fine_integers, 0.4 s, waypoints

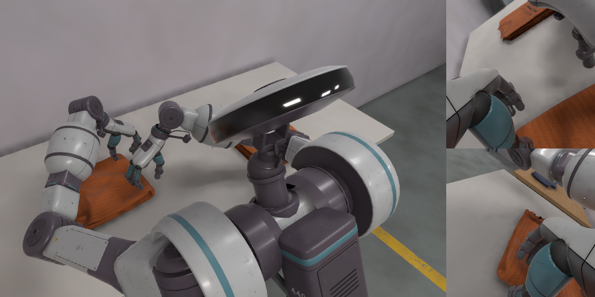R 647 39 864, 0 2 -100, -4 100 2, 52, tips 21 22 153, 30 94 155, 5 94 155. L 820 48 864, 0 9 -100, -7 99 9, 51, tips 21 -22 153, 30 -94 155, 6 -94 154. Base. Camera -195 379 1792, 59 -47 -66, -59 -80 4
64750,3857,86367,702,-31390,-350,5180,2103,2169,15328,3016,9382,15496,529,9396,15474,82009,4786,86360,-1094,31347,1459,5149,2086,-2249,15292,3025,-9442,15456,580,-9436,15437,0,0,0

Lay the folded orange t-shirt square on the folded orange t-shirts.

64939,3790,83156,695,-31312,-1404,5176,2118,2140,15329,3012,9390,15494,533,9402,15470,81996,4782,83132,-1297,31346,1543,5159,2102,-2237,15294,3021,-9454,15454,586,-9388,15430,6,-2,0
